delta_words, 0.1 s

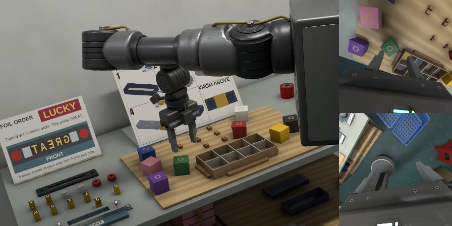R 819 451 1356, 0 100 0, 99 0 -15, 110. L -72 732 1405, 0 100 0, 79 0 61, 62. Base. Camera 832, -6 41 91, 99 16 0

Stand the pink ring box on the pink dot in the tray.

R right 0 L left 60 down 1 away 3 ccw 5 B500500500
